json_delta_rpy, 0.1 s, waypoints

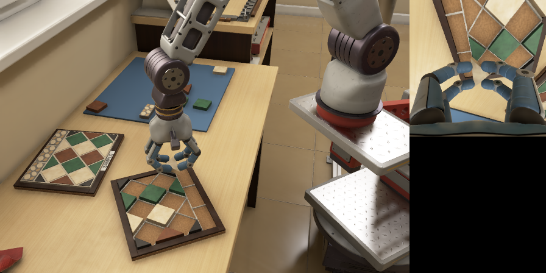R 820 -32 59, 0 -1 -100, 97 -25 0, 13, tips 18 -16 131, 18 13 130, -18 13 130, -18 -14 131. Base. Camera 1085 645 670, -37 -72 -59, -89 46 0

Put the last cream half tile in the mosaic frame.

{"arm": {"position": {"x": 8.2, "y": 66.4, "z": -3.4}, "rotation": {"roll": 0.4, "pitch": -0.2, "yaw": 1.5}, "grip": 0.00, "thumb": {"thumb_x": 0.0, "thumb_y": 2.4, "thumb_z": -0.5}, "index": {"index_x": 0.0, "index_y": -4.9, "index_z": -2.6}, "middle": {"middle_x": 0.0, "middle_y": -5.6, "middle_z": -3.4}, "ring": {"ring_x": 0.0, "ring_y": 5.3, "ring_z": -2.5}}, "base": {"forward": 0.0, "left": -0.1, "turn_left": 0.0}}
